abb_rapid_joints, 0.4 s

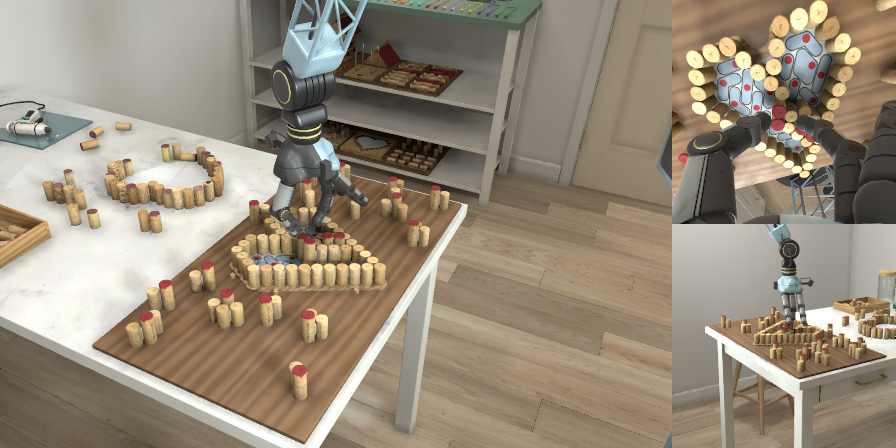R joints 13 60 -19 96 30 29 83, 671 -324 102, -1 -4 -100, -67 -74 4, 31, tips 0 -28 176, 30 118 163, 0 26 178, -30 121 160. Torso joints 652. Camera 534 640 722, 7 -84 -54, -99 -10 2
MoveAbsJ [13.3,59.7,-18.9,95.7,29.8,28.9,82.8], vmax, fine, tool0;
g_MoveTo 30.6;
Set_thumb [0.0,-28.1,175.9];
Set_index [30.3,117.7,163.2];
Set_middle [0.0,25.8,178.0];
Set_ring [-30.3,121.0,160.3];
Set_torso [652.2];

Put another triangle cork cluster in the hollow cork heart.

MoveAbsJ [19.2,55.8,-17.9,104.3,31.3,24.8,78.5], vmax, fine, tool0;
g_MoveTo 30.8;
Set_thumb [0.0,-28.3,175.9];
Set_index [30.3,125.0,157.3];
Set_middle [0.0,26.4,177.9];
Set_ring [-30.3,126.0,156.3];
